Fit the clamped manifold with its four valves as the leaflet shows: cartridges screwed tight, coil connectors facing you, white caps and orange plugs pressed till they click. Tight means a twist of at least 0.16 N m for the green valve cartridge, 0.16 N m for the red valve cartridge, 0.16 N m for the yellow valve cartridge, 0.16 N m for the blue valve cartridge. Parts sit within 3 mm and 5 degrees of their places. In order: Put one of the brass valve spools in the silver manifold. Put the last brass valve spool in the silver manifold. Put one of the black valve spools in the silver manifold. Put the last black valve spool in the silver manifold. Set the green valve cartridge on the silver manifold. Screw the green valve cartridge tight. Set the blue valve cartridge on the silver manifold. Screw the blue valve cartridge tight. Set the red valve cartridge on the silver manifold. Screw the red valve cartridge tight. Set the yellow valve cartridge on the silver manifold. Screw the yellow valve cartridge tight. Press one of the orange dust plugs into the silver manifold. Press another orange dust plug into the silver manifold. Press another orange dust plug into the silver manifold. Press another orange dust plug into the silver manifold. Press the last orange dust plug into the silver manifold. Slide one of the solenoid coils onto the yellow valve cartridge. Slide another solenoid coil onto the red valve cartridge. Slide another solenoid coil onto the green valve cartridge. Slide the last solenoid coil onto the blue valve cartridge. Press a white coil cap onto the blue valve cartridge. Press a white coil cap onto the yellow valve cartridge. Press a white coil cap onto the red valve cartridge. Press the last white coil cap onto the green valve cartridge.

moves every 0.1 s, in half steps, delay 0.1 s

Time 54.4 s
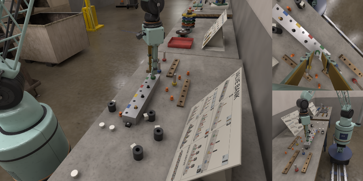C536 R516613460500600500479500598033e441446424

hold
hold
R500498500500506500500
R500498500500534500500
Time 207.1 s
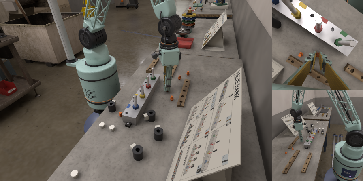C536 R535635443500600500497500600013e491445476

R500496500
R500474500500492500500
R497444501500480500500
R488410505500462500500
R475394507500446500500
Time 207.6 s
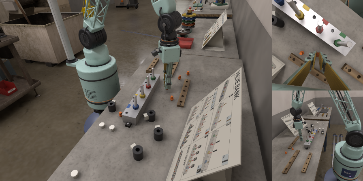C536 R535629443500600500490500600013e487442479

R447392515501434503500
R422410522501428503500
R396450531501426503500
R387494534501428504500
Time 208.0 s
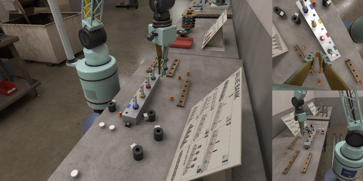C536 R525608446502600499448502585013e467430493

R410542526500436506500
R445570516500448506500
R477574507500468506500
R491552503501486504500
